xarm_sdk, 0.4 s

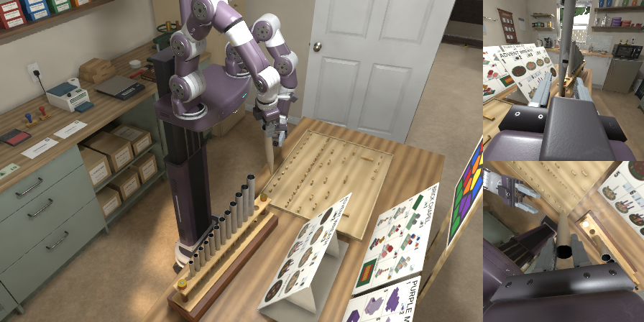R 374 -160 435, -6 23 -97, 77 -61 -19, 30. L 332 0 261, 31 -95 9, -94 -32 -14, 45. Base. Camera 810 -1109 1147, -38 67 -63, 87 49 0
right.set_servo_cartesian([373.8, -159.7, 435.1, -169.0, -8.3, 50.3])
right.set_gripper_position(276)
left.set_servo_cartesian([332.0, -0.1, 261.1, -58.8, -80.4, 167.0])
left.set_gripper_position(410)
base.move(0.0, 0.0, 0.0)

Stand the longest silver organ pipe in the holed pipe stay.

right.set_servo_cartesian([387.5, -215.6, 458.4, -176.8, -1.9, 74.4])
right.set_gripper_position(117)
left.set_servo_cartesian([332.7, -0.7, 260.8, -58.8, -80.4, 167.0])
